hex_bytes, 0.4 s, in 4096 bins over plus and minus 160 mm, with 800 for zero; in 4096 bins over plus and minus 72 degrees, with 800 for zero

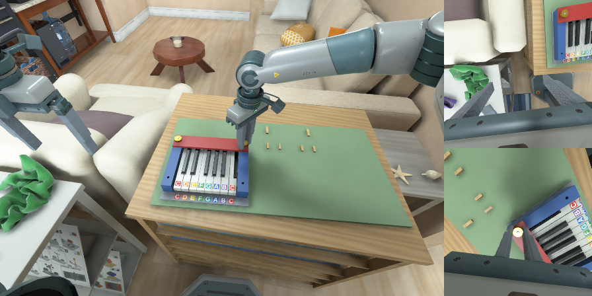R 75 506 444, 1 100 0, -74 0 -67, 24. L -365 351 298, 0 100 0, 100 0 -9, 128. Base. Camera 587, 0 77 64, 100 0 0

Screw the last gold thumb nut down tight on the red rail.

7FB802802801808B16DFD800800800800800800000800800800
